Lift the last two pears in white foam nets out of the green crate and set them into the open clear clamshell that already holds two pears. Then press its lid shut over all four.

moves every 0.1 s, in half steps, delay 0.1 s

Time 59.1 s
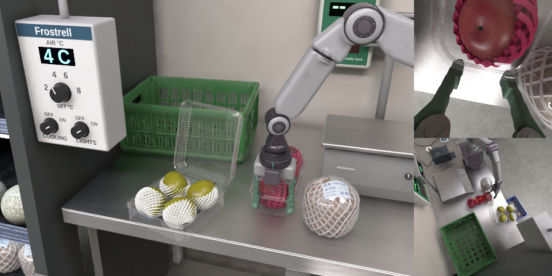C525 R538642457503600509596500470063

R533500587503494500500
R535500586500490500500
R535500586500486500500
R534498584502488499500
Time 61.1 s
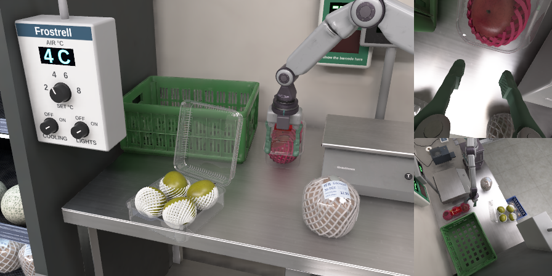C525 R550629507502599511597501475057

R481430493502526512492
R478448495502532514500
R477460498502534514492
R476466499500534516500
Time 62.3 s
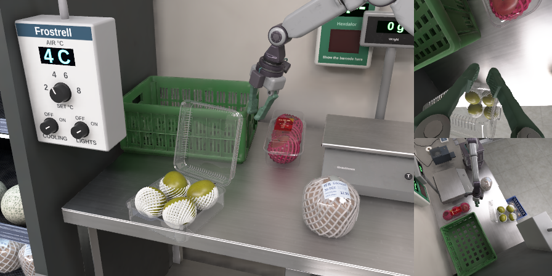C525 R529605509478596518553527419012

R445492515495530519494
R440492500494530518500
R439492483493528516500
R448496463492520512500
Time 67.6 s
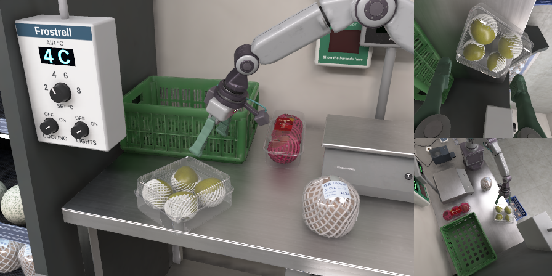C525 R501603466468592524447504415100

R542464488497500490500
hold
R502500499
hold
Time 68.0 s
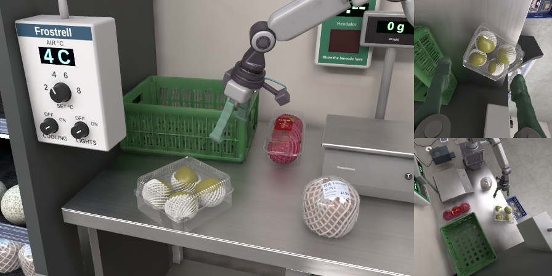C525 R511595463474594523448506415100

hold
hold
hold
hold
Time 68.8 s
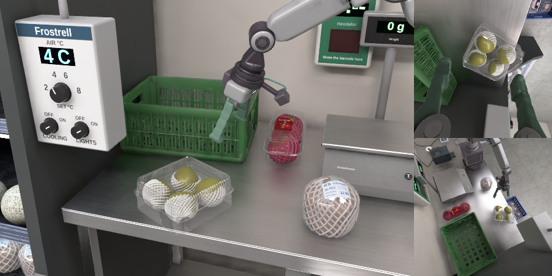C525 R511596463474594523448506415100

done
